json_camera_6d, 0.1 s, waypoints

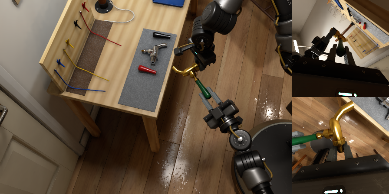R 202 -120 1205, 10 43 90, -48 -77 42, 20. L 215 -14 1155, -48 -78 40, -71 61 35, 24. Camera 1231, -8 -40 -91
{"right": {"position": [0.202, -0.120, 1.205], "rotation": [-0.874, 0.468, -0.128, -0.476, -0.773, 0.419], "gripper": 0.020}, "left": {"position": [0.215, -0.014, 1.155], "rotation": [0.516, 0.113, 0.849, -0.709, 0.613, 0.349], "gripper": 0.024}}

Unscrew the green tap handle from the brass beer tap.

{"right": {"position": [0.202, -0.120, 1.204], "rotation": [-0.876, 0.465, -0.128, -0.473, -0.776, 0.418], "gripper": 0.000}, "left": {"position": [0.216, -0.015, 1.155], "rotation": [0.877, -0.436, 0.204, 0.012, 0.443, 0.896], "gripper": 0.000}}
